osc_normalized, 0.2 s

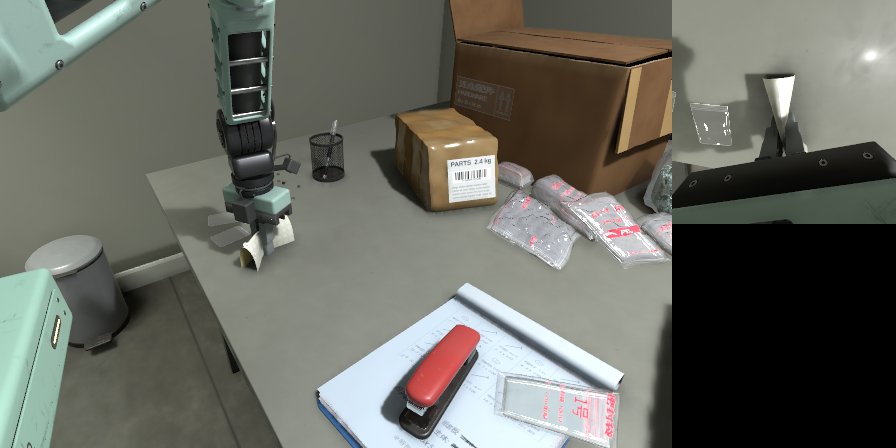R 518 307 12, 0 0 -100, 61 -80 0, 6. Camera 413 -332 443, 31 79 -52, 92 -39 -5

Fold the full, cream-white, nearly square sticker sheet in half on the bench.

[0.008, -0.001, 0.000, 0.000, 0.000, 0.000, 0.98]
